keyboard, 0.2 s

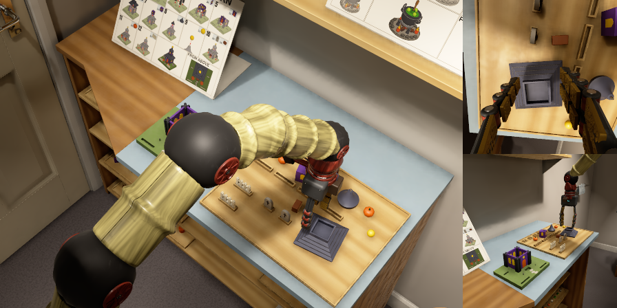R 190 1212 749, 0 100 2, 51 -1 86, 61. Base. Camera 1305, 0 80 61, 100 0 0

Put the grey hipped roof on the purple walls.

> d16 f5 s14
